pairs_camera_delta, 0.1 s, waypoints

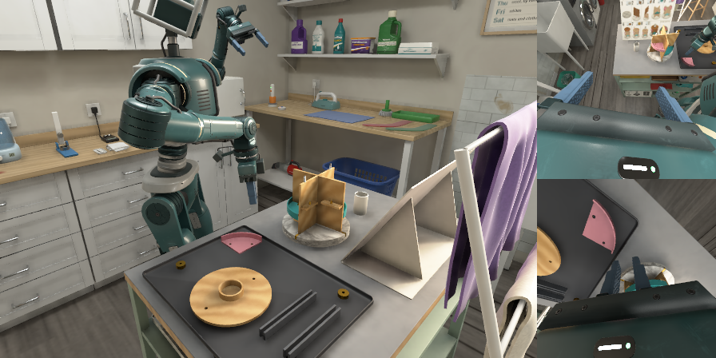R -45 55 940, 12 92 38, 0 -38 93, 22. L -58 -536 1312, 60 76 -23, -76 47 -45, 110. Base. Camera 532, -1 -93 -37

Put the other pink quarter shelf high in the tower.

R: position x=-29 y=+68 z=+5 rotation rx=+0.1 ry=-1.4 rz=+5.6 | L: position x=+0 y=+0 z=+0 | base forward=+0 left=+0 turn_left=+0.0
